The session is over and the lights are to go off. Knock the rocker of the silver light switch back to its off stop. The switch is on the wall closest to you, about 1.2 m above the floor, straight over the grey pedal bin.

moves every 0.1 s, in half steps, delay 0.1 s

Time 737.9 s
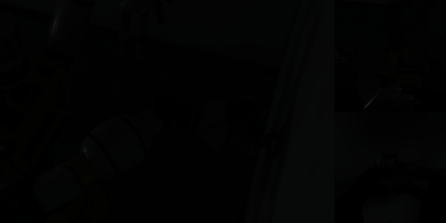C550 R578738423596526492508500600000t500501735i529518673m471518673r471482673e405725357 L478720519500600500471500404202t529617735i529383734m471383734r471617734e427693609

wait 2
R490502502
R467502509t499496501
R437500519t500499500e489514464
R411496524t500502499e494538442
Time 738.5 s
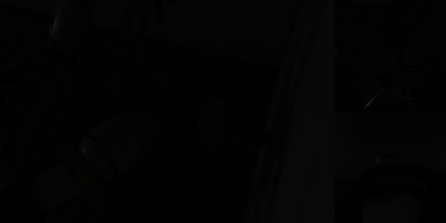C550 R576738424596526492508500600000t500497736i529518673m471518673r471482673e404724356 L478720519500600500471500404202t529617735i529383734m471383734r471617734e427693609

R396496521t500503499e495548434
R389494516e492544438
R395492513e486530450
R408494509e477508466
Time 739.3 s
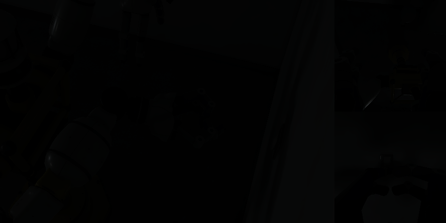C550 R539736430597525492508500600000t500500735i529518673m471518673r471482673e397733337 L478719519500600500471500404202t529617735i529383734m471383734r471617734e428693609

R500500500
hold
hold
hold
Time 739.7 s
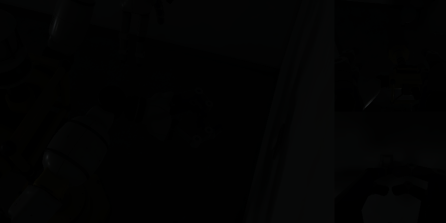C550 R538736430596526492508500600000t500500735i529518673m471518673r471482673e396733337 L478720519500600500471500404202t529617735i529383734m471383734r471617734e427693609

Rt501499500i500500501m500500501r500500501
Rt505480507i500506521m500507520r500493520
Rt513446512i500535551m500535551r500465551
Rt520411506i500576559m500576559r500424559
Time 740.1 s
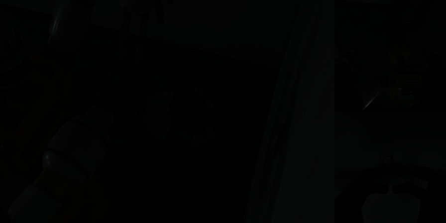C550 R538736430596526492508500600006t503489739i529521685m471521685r471479685e396733337 L478720519500600500471500404202t529617735i529383734m471383734r471617734e427693609

Rt523411495i500583540m500583540r500417540
Rt517438489i500559513
Rt509469490i500526499m500526499r500474499
Ri500513498m500514498r500486498
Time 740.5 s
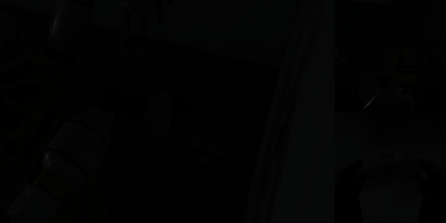C550 R538736430596526492508500600191t528390738i529607737m471606737r471394737e397733337 L478720519500600500471500404202t529617735i529383734m471383734r471617734e427693609

Rm500509498r500491498
hold
hold
hold
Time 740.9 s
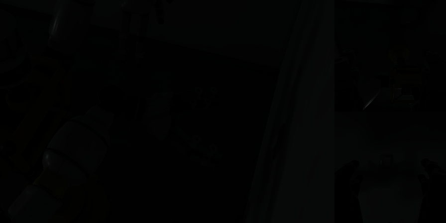C550 R538736430596526492508500600202t529383734i529617735m471617735r471383735e396733337 L478720519500600500471500404202t529617735i529383734m471383734r471617734e427693609

hold
hold
hold
hold
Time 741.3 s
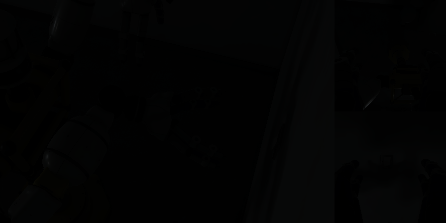C550 R538736430596526492508500600202t529383734i529617735m471617734r471383734e396733337 L478720519500600500471500404202t529617735i529383734m471383734r471617734e427693609

hold
hold
hold
hold
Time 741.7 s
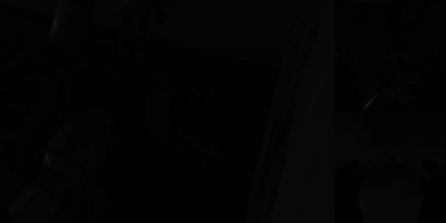C550 R538736430596526492508500600202t529383734i529617735m471617734r471383734e396733337 L478720519500600500471500404202t529617735i529383734m471383734r471617734e427693609

done
